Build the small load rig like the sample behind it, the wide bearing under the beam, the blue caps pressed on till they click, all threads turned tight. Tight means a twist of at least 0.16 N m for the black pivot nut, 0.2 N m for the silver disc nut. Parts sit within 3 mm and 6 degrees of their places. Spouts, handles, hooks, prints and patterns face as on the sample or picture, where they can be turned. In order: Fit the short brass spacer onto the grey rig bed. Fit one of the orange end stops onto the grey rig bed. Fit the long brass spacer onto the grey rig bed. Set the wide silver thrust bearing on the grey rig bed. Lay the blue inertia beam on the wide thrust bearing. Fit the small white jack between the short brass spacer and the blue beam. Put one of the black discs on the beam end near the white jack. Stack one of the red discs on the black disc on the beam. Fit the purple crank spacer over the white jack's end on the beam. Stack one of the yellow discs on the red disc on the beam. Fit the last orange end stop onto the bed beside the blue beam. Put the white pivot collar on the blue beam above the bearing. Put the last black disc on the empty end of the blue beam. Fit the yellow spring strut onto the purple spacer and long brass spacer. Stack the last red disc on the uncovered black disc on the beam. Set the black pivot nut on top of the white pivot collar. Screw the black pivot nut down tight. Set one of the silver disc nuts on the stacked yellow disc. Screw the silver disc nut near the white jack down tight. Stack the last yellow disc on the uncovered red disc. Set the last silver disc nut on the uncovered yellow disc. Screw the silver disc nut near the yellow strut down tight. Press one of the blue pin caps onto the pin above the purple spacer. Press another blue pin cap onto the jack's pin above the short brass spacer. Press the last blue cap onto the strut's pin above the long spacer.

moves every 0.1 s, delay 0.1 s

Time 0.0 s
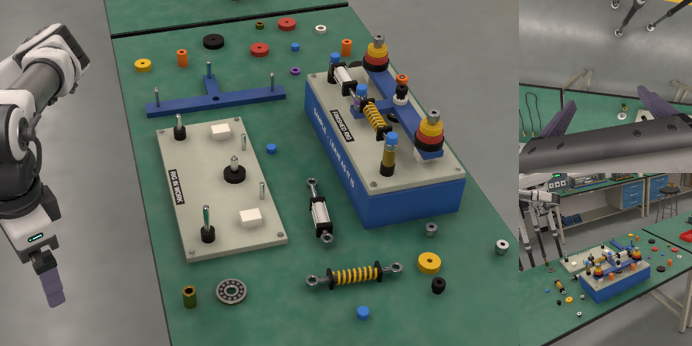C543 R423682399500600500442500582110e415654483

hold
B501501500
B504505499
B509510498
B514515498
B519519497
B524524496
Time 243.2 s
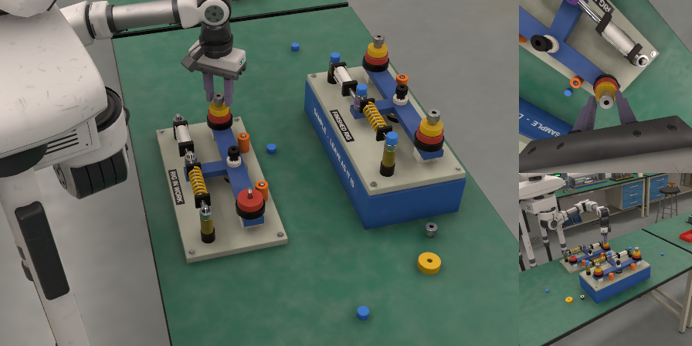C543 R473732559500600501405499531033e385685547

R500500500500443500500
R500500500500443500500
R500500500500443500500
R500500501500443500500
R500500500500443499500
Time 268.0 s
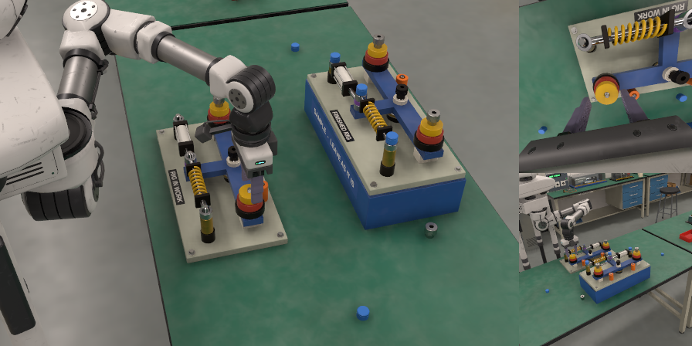C543 R492732491499600502471498596054e418673540

R534496484504482498500
R537501483504481498500
R540503484504480498500
R541504486504480497500
R542505488504480497500
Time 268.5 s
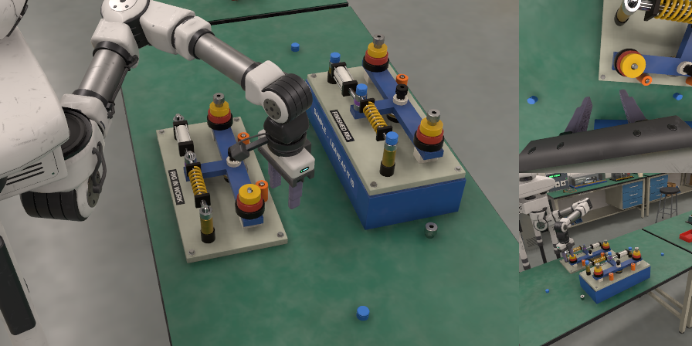C543 R509730483500600508443493582046e439666535

R542506490504480497500
R542507491503480497500
R542507493503480497500
R542507495503480497500
R542508498503480497500
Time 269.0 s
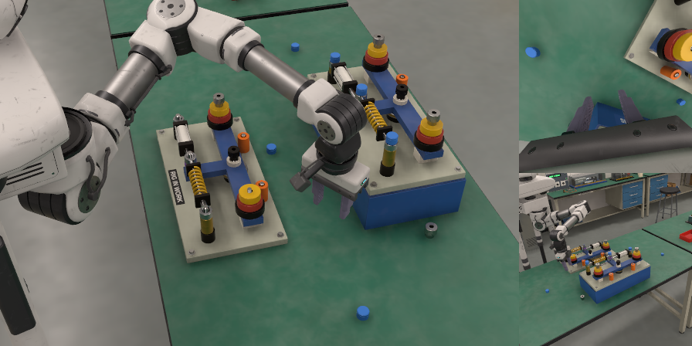C543 R530733478501599515418492556046e461664526

R542509501502480497500
R542510504502480497500
R542510505502480497500
R542511506502480497500
R542511508502480497500
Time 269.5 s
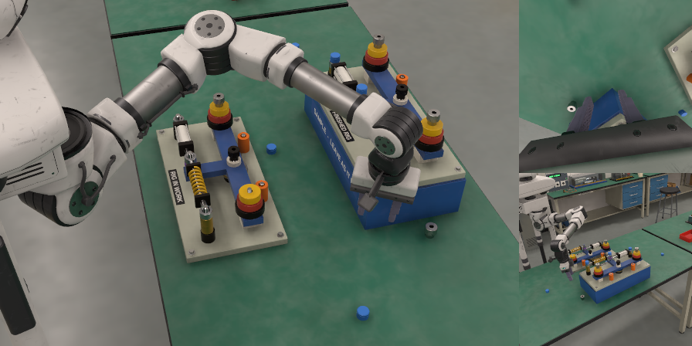C543 R552738479499598519403494524046e477668515

R541512510502480497500
R540512512502481496500
R537514513501481496500
R531515512501484497500
R524516509500487499500
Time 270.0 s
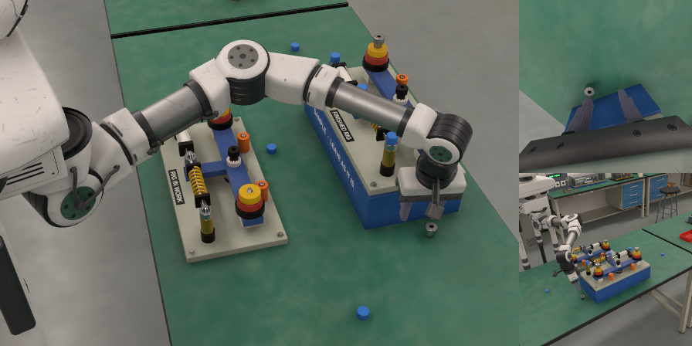C543 R572743484496598522401499489046e490676502

R514513505500492499500
R507510503500496499500
R502506502
R501503501500500500500
hold
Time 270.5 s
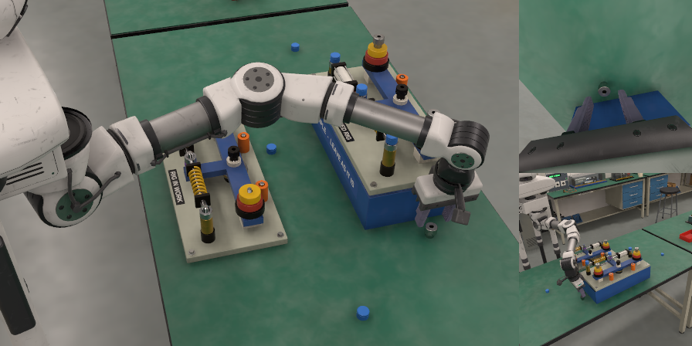C543 R579749486495598521403500475046e495681495

hold
R500502500
R500505500
R501509499
R501512499500500500490
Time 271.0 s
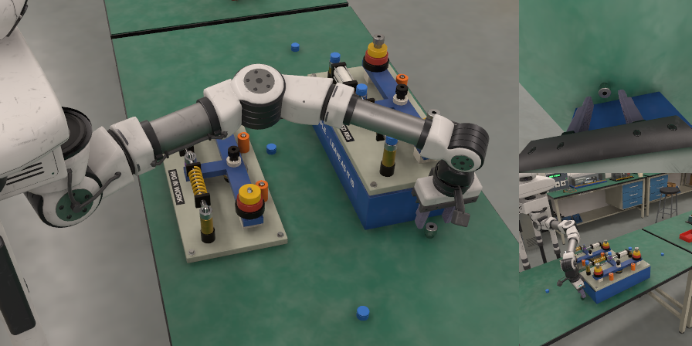C543 R579751486495598521403500476046e495682495

R501514499
R500513500500500500478
R500510500
R500506500
R500503500
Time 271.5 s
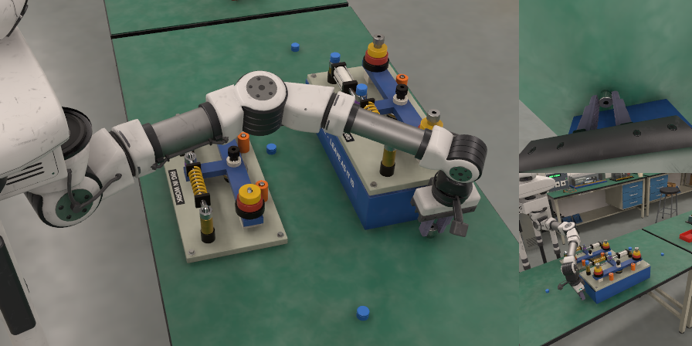C543 R579757486495598521403500476024e496685495

hold
R500500500500500500476
hold
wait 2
R499497500
R498493499500499500500
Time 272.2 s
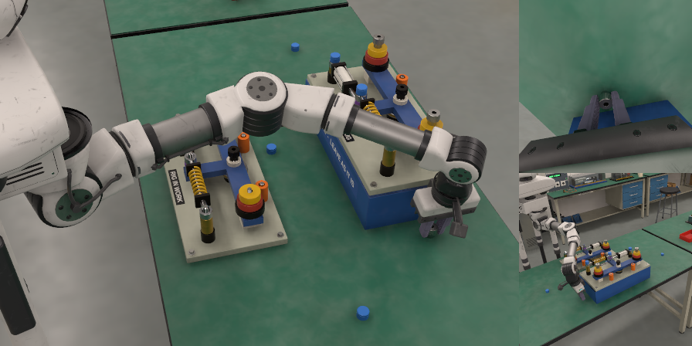C543 R579757486495598521403500476023e496685495

R493487495500494500500
R487483490500488500500
R477481483500481500500
R468482477500475500500
R460484473500470501500
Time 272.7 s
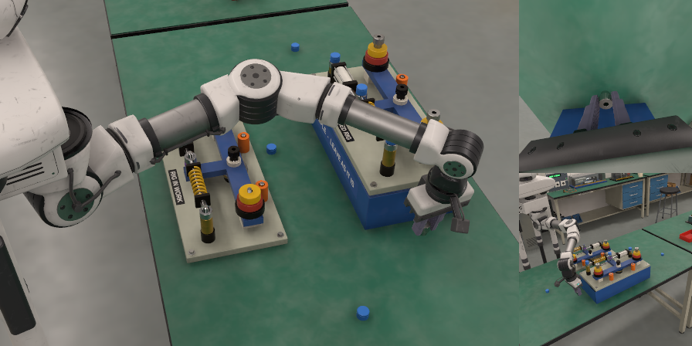C543 R572750481491598520410501457023e494681498

R455486473500467501500
R451486475499466501500
R449486479499465500500
R448485483500465500500
R448484487500465501500
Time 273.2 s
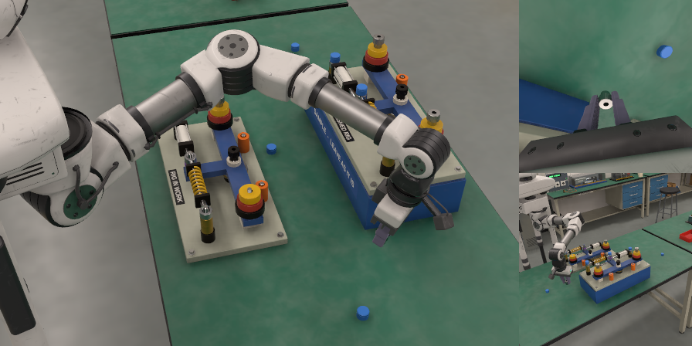C543 R549743469483598512448501415023e485672508

R448484493499466501500
R449484498499466501500
R450485506500465501500e458491530
R451485512500465501500e453494531
R452485518499465500500e447501532
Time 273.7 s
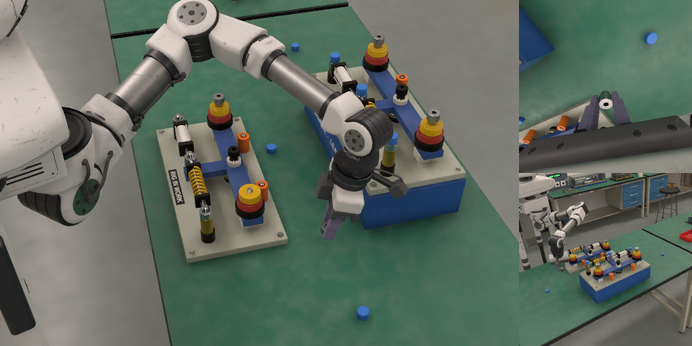C543 R523735468479598500505501400023e468664520

R454484522499466500500e443503530
R456485526500466501500e439499525
R459486530500466501500e436494519
R463488533500466501500e436506518
R467491534500468500500e439509513
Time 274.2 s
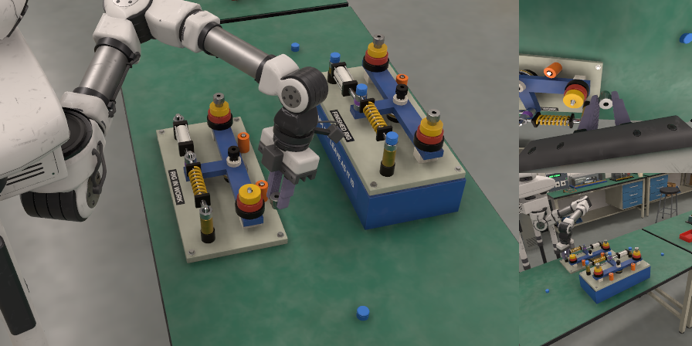C543 R501728480483598488560501420023e439663534

R474497529500473500500
R480501522500480500500
R489503513500488501500
R495505506500493501500
R499504502
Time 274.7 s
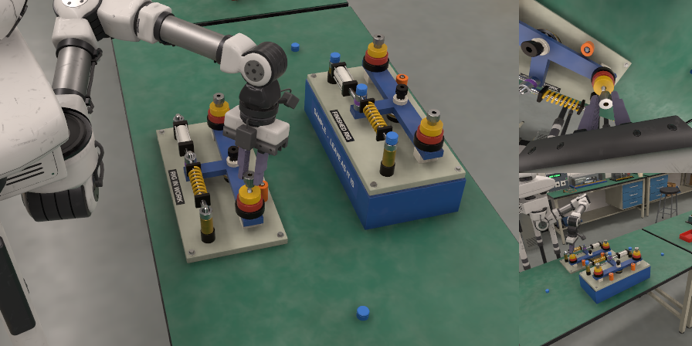C543 R491727491489598483585501448023e415665538

hold
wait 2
R500501500
R499502500
R499505500
R500506500
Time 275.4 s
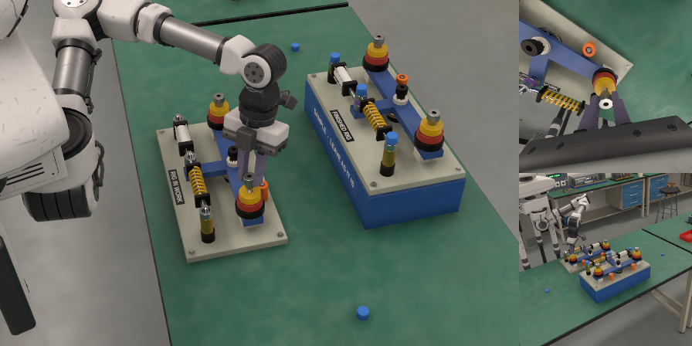C543 R490728492489598483586501449023e415665538

R500506500
R500504500
hold
hold
R500500500
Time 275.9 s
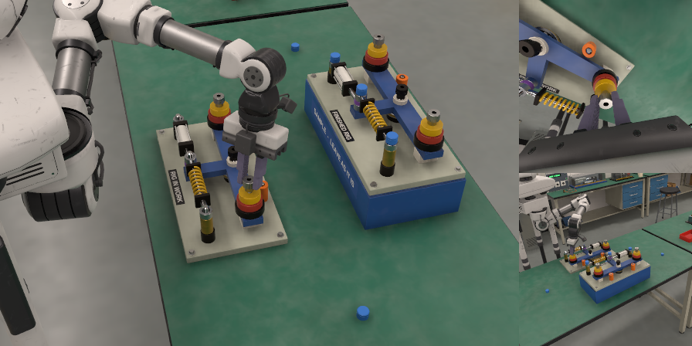C543 R490730492489598483586501449023e415666538

hold
hold
hold
R500500500500500500523
hold
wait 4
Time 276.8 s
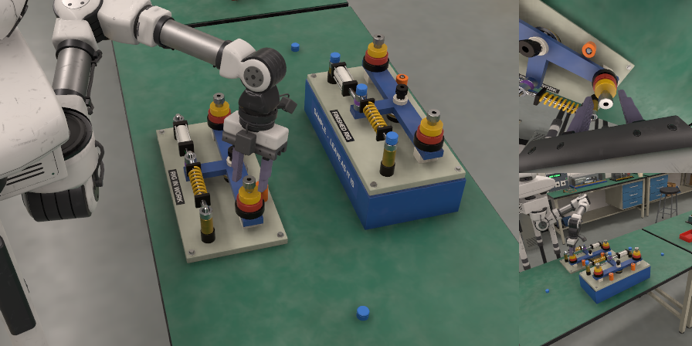C543 R490730492489598483586501449046e415666538

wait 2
R500501500505500497500
R500501500510500494500
R499501499513500492500
R500500499512500492500e496494498
R500500500508500495500
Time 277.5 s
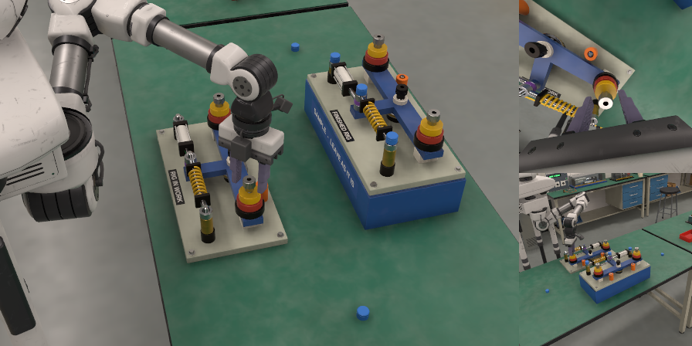C543 R490731491497600496586501449046e414662537

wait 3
R500500500500500500460
R500500500500500500460
R500500500500500500460
hold
R500500500500500500460
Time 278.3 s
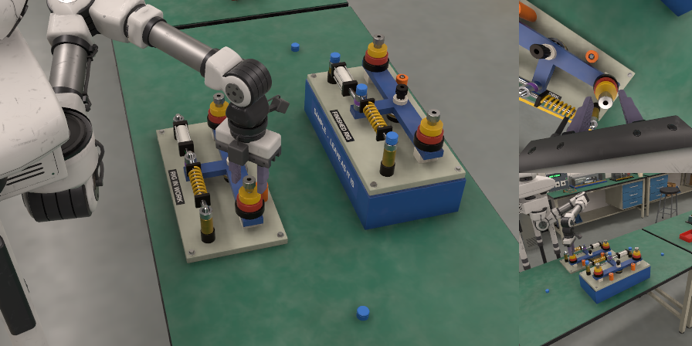C543 R490731492500600501586501449042e413662537

R500500500500500500472
hold
hold
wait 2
R500500500500522500500
R500501500500544500500
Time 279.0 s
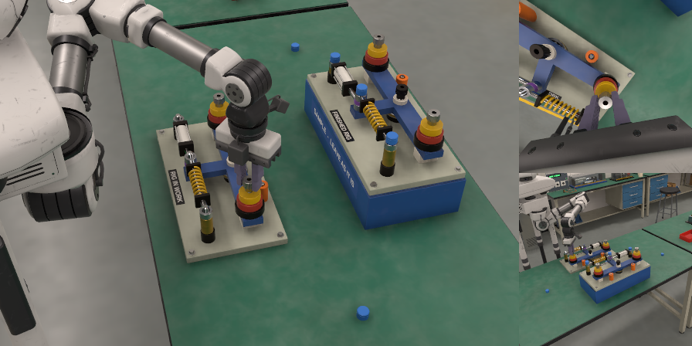C543 R490731492500600501585501448023e413662537

R500501500500556500500
R500501500500557500500
R500501500500557500500
R500501501500557500500e502524506
R500501501500557500500
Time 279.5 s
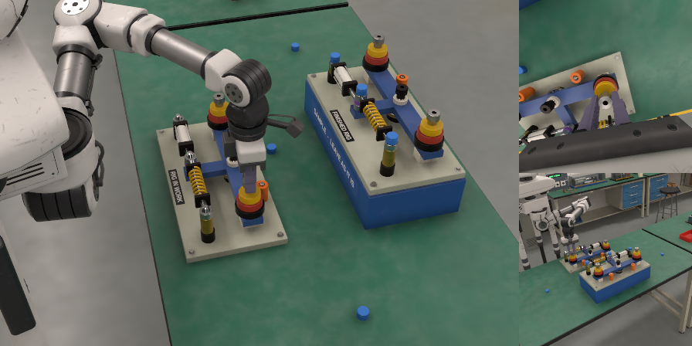C543 R490731491500600501506501400023e414670539

R500501501500557501500
R500501501500557500500
R500501501500557500500
R500501501500557500500
R500501501500557500500
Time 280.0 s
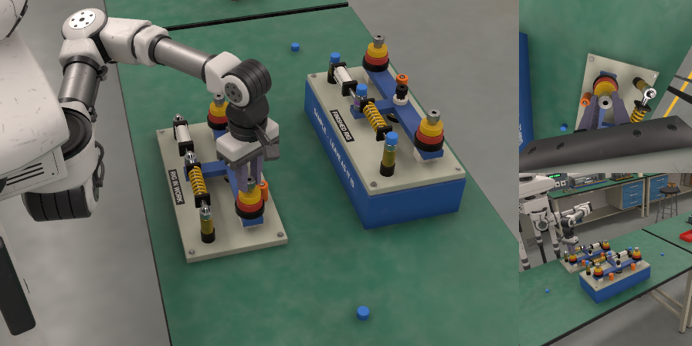C543 R490731491500600500419500441023e416680541

R500501501500556500500
R500501501500556500500e501503500
R500501501500557500500e500496499
R500501501500557500500
R500501501500557500500
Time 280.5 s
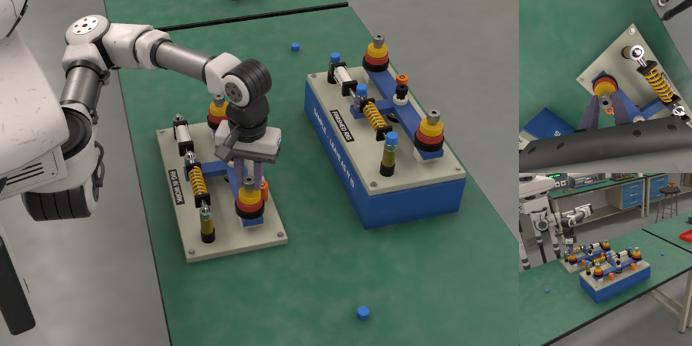C543 R490731491500600500406500535023e417684542

R501501501500557500500e501500500
R501501501500557500500e500492499
R500501501500557500500
R500501501500557500500
R500501501500553500510
